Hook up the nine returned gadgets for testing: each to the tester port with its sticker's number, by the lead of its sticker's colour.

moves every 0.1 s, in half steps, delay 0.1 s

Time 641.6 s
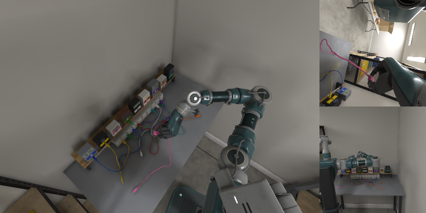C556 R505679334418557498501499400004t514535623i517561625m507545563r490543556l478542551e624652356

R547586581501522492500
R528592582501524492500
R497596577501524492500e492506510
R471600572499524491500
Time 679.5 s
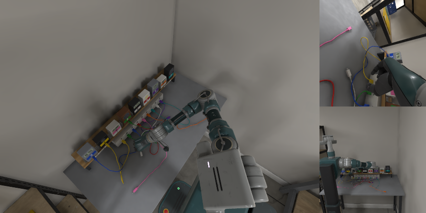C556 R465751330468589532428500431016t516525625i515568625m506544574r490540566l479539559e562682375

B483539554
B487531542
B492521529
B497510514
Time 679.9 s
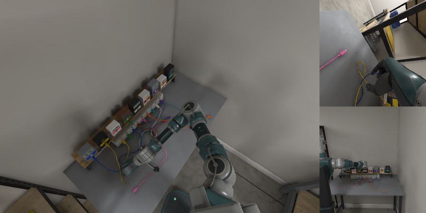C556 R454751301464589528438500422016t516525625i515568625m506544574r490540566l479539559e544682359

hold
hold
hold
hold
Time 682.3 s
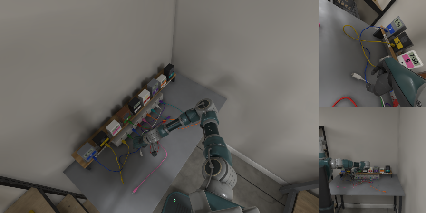C556 R470766343498599514401500484016t516525625i515568625m506544574r490540566l479539559e564678361

R505522476502488501500e489504500
R506532470502486501500
R506536470500486500500
R506534474500490500500
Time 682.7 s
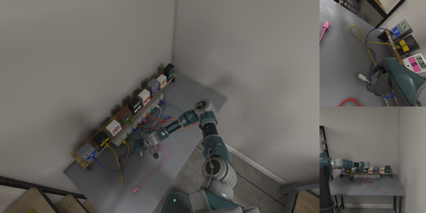C556 R471772338497599514403500475016t516525625i515568625m506544574r490540566l479539559e561681360

R505528483500494500500
R504516491
hold
hold
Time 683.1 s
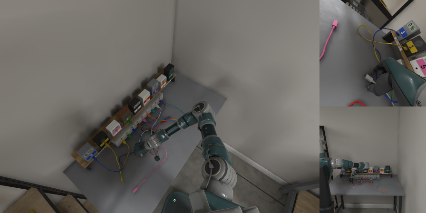C556 R471776336496599514404500473016t516525625i515568625m506544574r490540566l479539559e560683360

hold
R501500498t500506500i500496500
R501504498500498500500
R501506496t500506500i500496500
R501506496t499505500i500496500
R501504496t499505500i500496500
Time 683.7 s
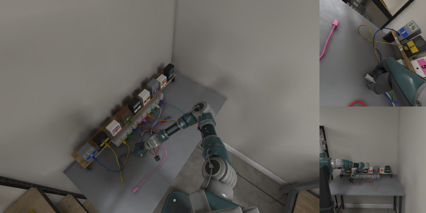C556 R471777336496599513404500472009t515530625i516565625m506544574r490540566l479539559e560683359

Rt500506499i500496500
Rt500507499i500496500
Rt500507499i500496500
R501502498i500495500
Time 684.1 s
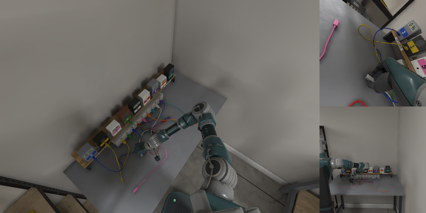C556 R472777336496599513404500472002t514534625i516560626m506544574r490540566l479539559e560683359

Rt501506498i501495498r500500499
Rt502511496i502490496m500500497r500500497l500500498
Rt502517494i502485494l501500497
Ri502486495m500500497r500500497
Rm500500497r500500497l501501497
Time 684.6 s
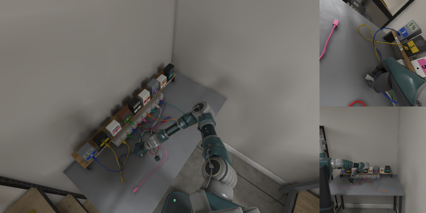C556 R471777336496599513404500472001t514535624i516558625m506544571r490540564l479539557e560683359

Rm500500497r500500497
R507496492m500500497r500500497l500500498
R517486483500504500500m500500497r500500497l500500498
R535480477500518500500t502513496i502488496m500500497l500500498
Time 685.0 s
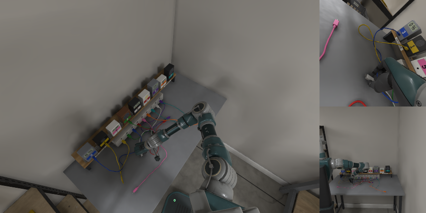C556 R472777335497599513404500472001t514536624i516558625m506544568r491540560l479540554e562683359

R552480478500538500500t502509498i501493498m500500497r500501497l500501498
R563486478500552500500t502508498m500500497
R566488479501558503500r499501499l500501499
R556490484499562502500t501510497i501491497r499501499l500501499
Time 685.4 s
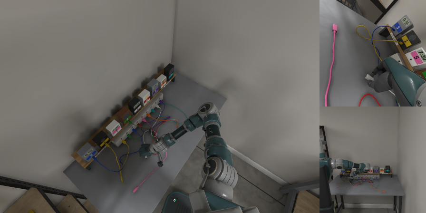C556 R484773331501599514400500501001t515536625i516559625m506544564r491541557l479541552e572684358

R538488491499566502500t502511496i502490496m500501499
R514490497500566500500t502513496i502488496r500502499e487530490
R495490502500566500500t502514495i502487495e470540490
R484490507498568499500t502516495i502485495
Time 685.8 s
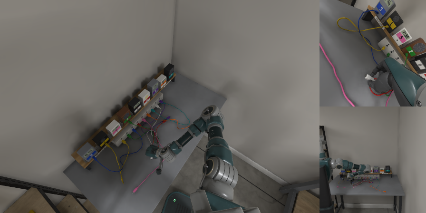C556 R491771330506599513411499546001t514536624i516559625m506545563r490542556l478541551e571690355

R482490508498568499500
R481492510499566497500
R479496509501564498500
R476510506501556498500
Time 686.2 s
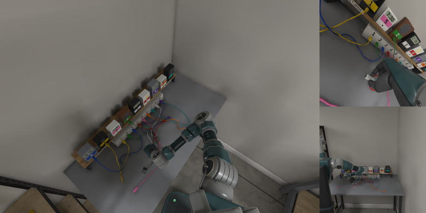C556 R487769332511599508444500583001t514536624i516559625m506545563r490543556l478541551e562702351

R471530502500544500500
R474538500500528500500t503512495i502487495
R486534499500514500500t503508497i501492497m500500499e476518484
R496522499t503506498i501493498m500499500
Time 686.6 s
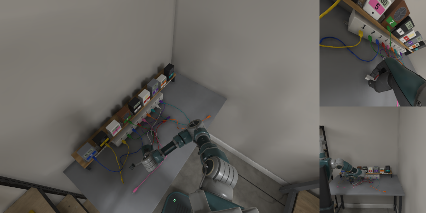C556 R481775333513599504469500595001t514536624i516559625m506545563r490543556l478541551e554710345

Ri501494498
Rm500500501r500500501l500500501
Rm500500501
hold
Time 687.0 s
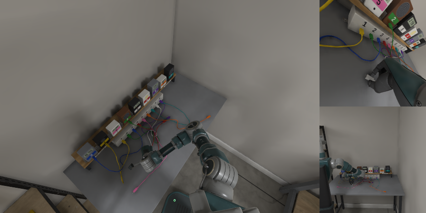C556 R481777333513599504470500595001t515535624i516559625m507545564r490543557l478541552e554710345

Rt501504499i500497499
Rt500499500i500499500m500500499r500500499l500500499
Ri500501500
R501500498t500498500i500502500
Rt501498500i500503500
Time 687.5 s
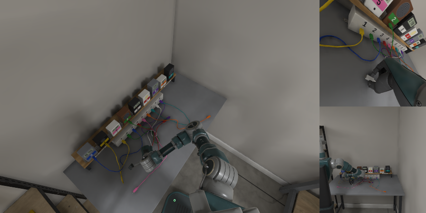C556 R481777333513599504470500595004t514534624i516560625m507545563r490543556l478542551e554710345

Rt500497500i499503500
Rt501491500i499509500m500499504r500500503l501499503
Rt501490500i499510500r500499504
Rt501490500i500509500m500498505r500497504l501498506
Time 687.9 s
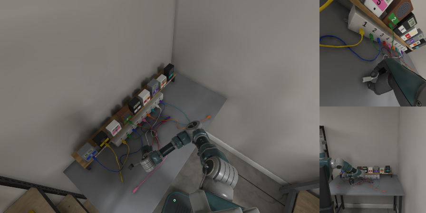C556 R481777333513599504470500595014t515527624i515568625m507544566r490542559l478541553e554710345

Rt501493500i500502500m500500506r500498505
R503488497i500499500m500500506r500500504l500500503
R509466499500496500500t500500501i500499500m500501505r500500505l500500503
R518450503500488500500t500508499i501495499m500500502r500500502l500500501
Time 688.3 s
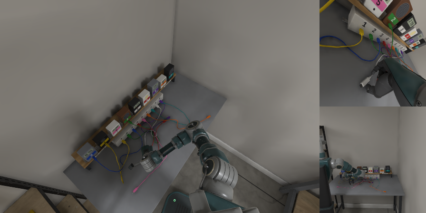C556 R482774333513599504469500595021t515521624i515571625m507543573r490541564l478540558e555709346

R529446507500478500500t500515498i501490498m500500498r500500498l501500498
R527458507500478500500t500501500i500501500m500500501r500500501l500500501
R514478501t500503500i500497500m500500501r500500501l500500501
Rt499494501i499504501
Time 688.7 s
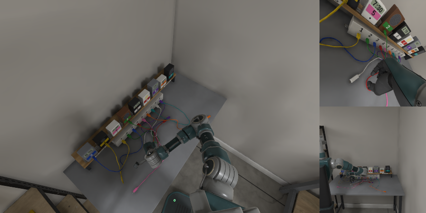C556 R487766334512599506457500590011t515529624i516567625m507543573r490540565l478539559e561701351

Rt500497501m499500501
hold
hold
hold
R504498501
